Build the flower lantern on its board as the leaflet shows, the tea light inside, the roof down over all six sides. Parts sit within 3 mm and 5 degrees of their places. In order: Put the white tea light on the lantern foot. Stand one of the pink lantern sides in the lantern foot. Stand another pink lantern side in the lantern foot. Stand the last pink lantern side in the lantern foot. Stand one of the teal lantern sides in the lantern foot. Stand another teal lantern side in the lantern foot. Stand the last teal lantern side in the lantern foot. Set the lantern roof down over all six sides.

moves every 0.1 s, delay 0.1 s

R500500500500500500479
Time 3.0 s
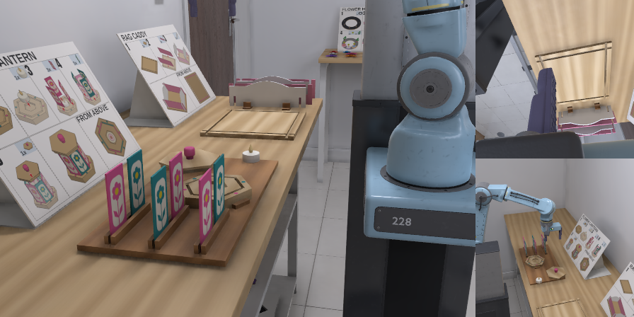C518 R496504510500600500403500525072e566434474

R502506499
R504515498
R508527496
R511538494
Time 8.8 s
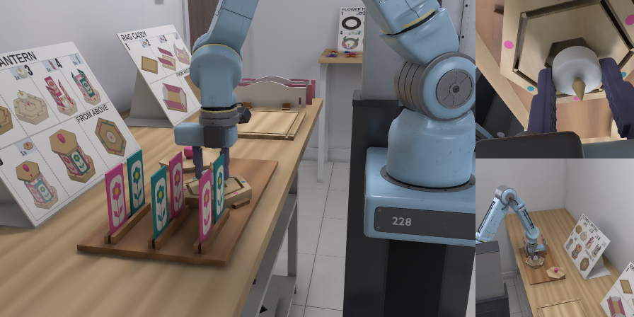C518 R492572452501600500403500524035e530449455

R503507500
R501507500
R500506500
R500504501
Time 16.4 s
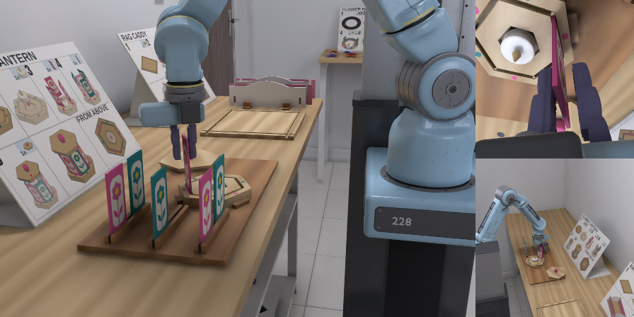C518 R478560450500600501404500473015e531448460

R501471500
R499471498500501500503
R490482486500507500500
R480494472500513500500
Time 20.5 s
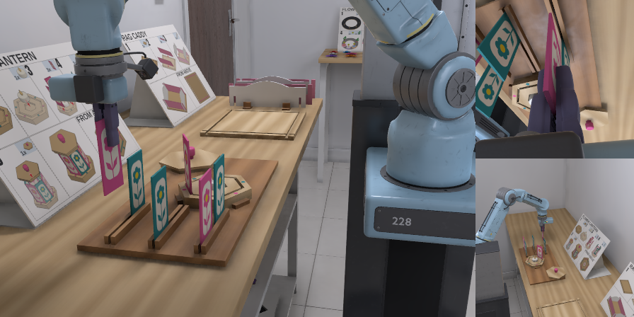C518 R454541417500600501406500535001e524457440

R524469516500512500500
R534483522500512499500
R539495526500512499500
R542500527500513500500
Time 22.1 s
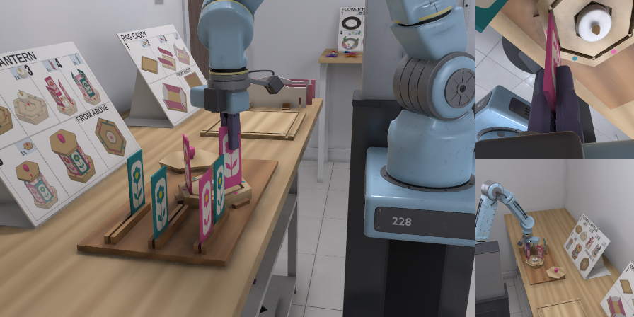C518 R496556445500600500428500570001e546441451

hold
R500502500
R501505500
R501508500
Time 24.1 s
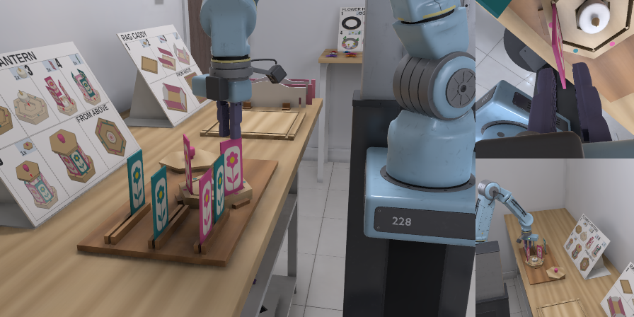C518 R497549444500600500428500569017e552438452

R491501463500483499500
R492501463500483500500
R492501463500483500500
R491502463500484500500
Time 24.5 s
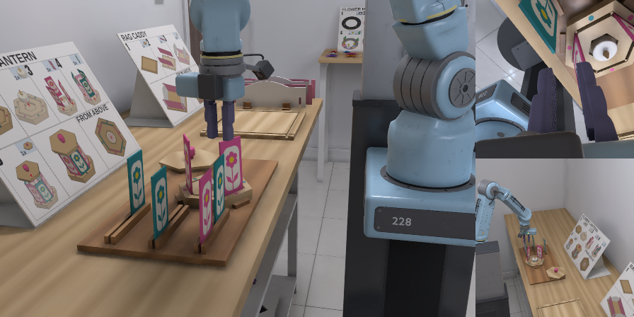C518 R494547429501600500414500551018e550440447

R491504463500484500500
R492506465500485500500e485509489
R494507471499490500500e487508491
R495506480499496500500
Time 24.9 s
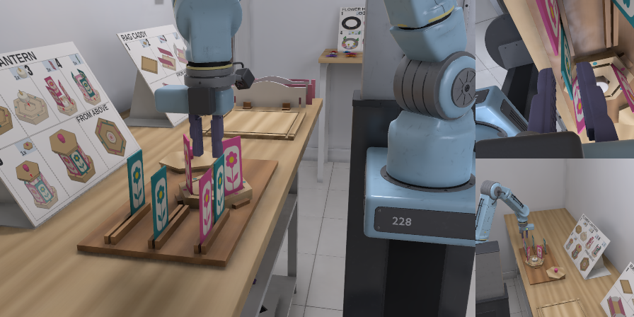C518 R491549413501600501404500528018e544444441

R498503489
hold
hold
hold
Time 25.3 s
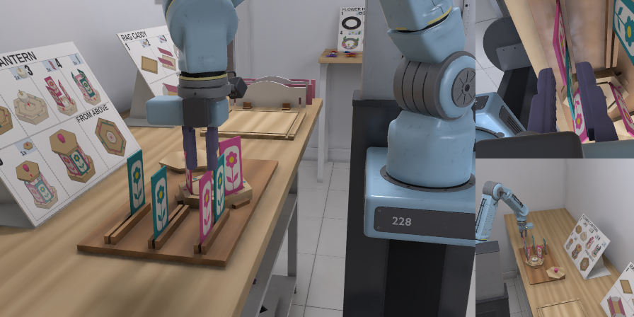C518 R489551408501600500403501525018e541446438

R499504501500500501500
R499508501
R500518500
R500526500
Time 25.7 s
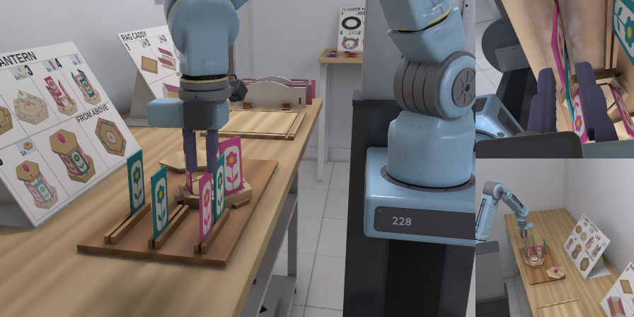C518 R489552408500600500403500525018e541446438

R496526501
R493519502
R495509502
hold
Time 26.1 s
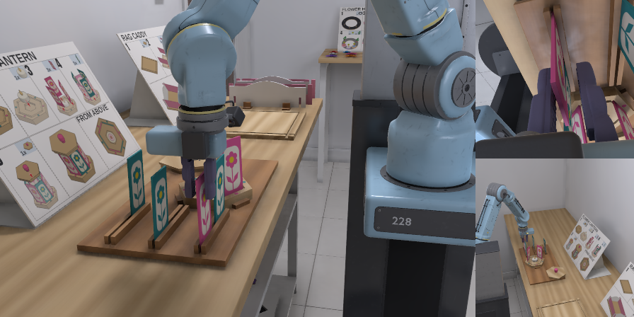C518 R488562408500600500403500525018e534450435

R500500500
R500500500500500500482
hold
hold
hold
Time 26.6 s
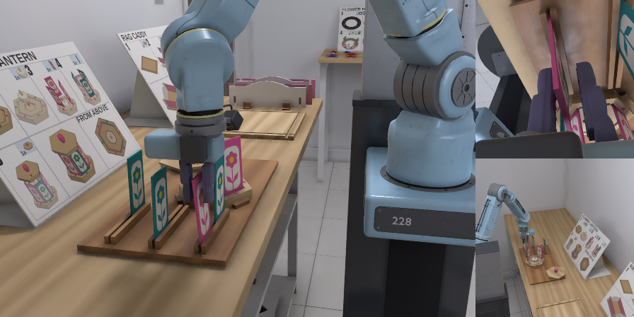C518 R487563409500600500403500525018e534451435

hold
hold
hold
hold
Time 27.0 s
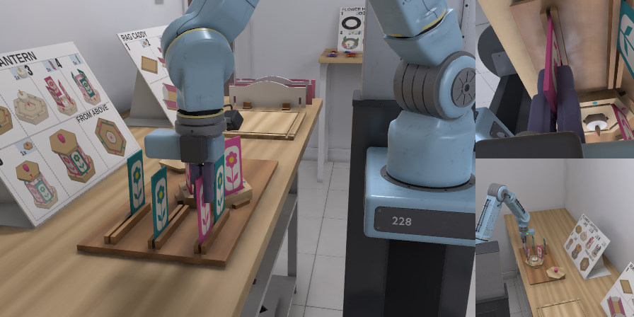C518 R487563409500600500403500525002e534451435

R500499500
R500494500
R500487499
R500481500
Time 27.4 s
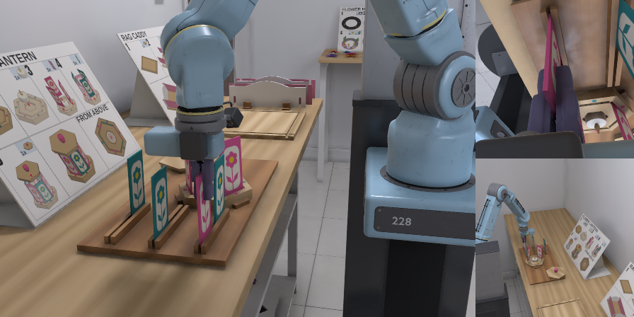C518 R487561409500600500403500525001e534450435

R500477500500501500500
R500471500500507500500
R500466500500514500500
R500463500500518500500
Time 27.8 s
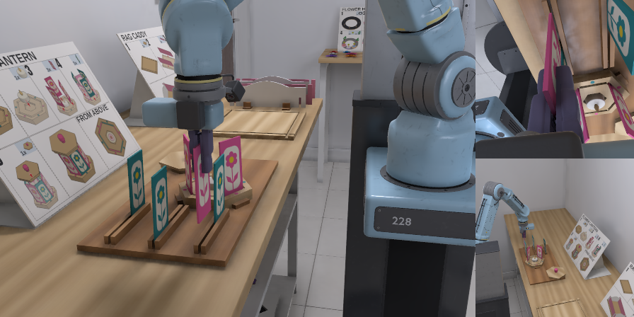C518 R487550408500600500405500532001e540446438

R500463501500518500500
R500463504500518500500
R500464509500519499500
R501470517500518499500
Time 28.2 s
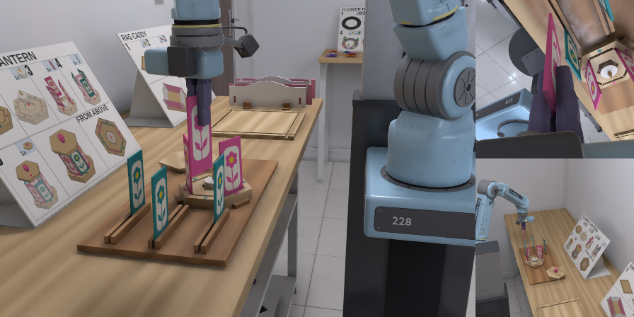C518 R487533410500600500418500557001e549441441

R502477525501518500500
R502485532501518500500
R502493535500518499500
R503498538500518499500
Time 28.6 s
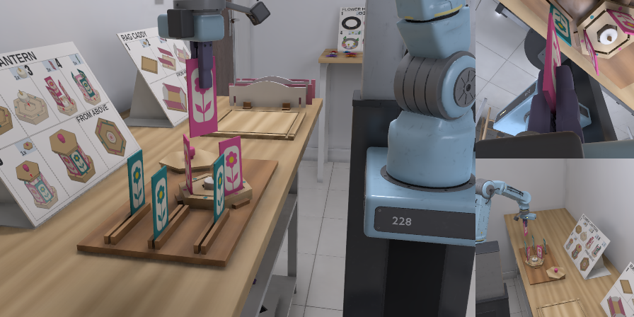C518 R488524422500600501437500578001e556438446

R503500538500518500500
R503503537500518500500
R502506537500518500500
R502512534501518500500
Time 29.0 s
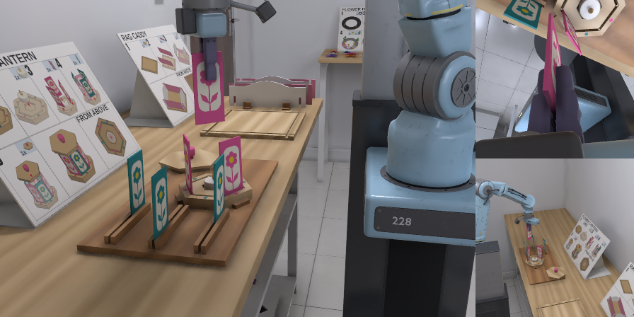C518 R489525438501600500461500592001e559436451

R503518532501519500500
R502524528500518500500
R502528525500518500500
R501531520500518500500
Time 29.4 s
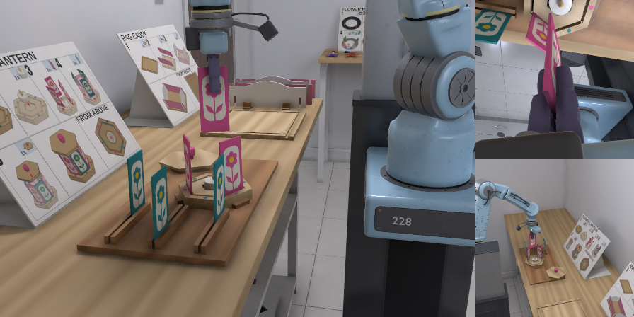C518 R490534452501600500488500599001e557436453

R501532518500518500500
R501534518500519500500
R502532517501517500500
R502528515501512500500
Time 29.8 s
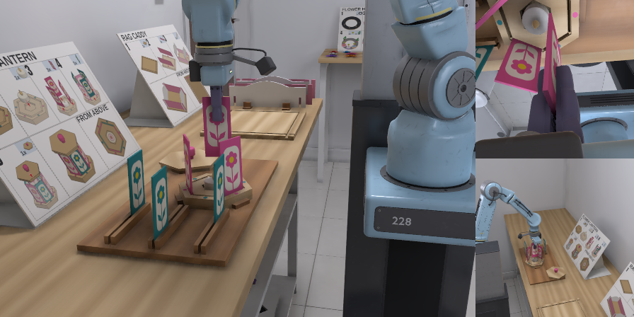C518 R491548460501600500516500599001e549439452

R501521511500506501500
R500511506
R500503502500500500500
hold
